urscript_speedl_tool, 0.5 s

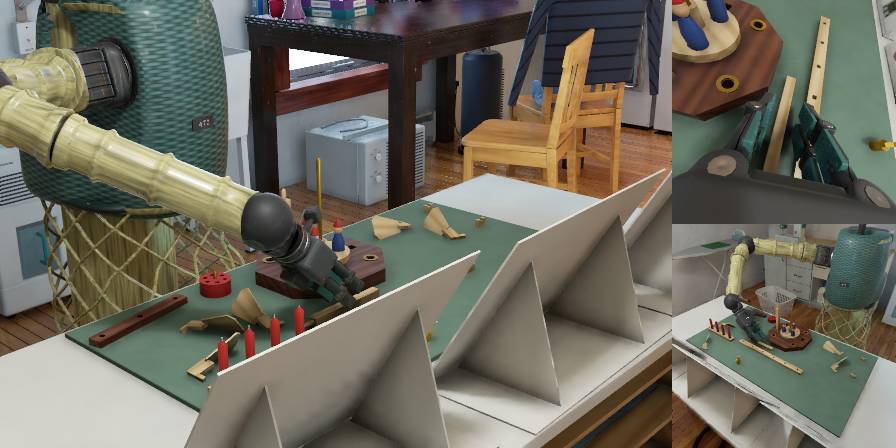R -4 647 1475, 48 71 52, 74 0 -68, 34. Base. Camera 702, -1 34 94, 100 2 0

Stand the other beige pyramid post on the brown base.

speedl(in_tool([-0.019, 0.001, 0.019, -0.01, 0.00, 0.01]), a=5)
rq_move(255)
set_base([0.000, 0.000, 0.000])
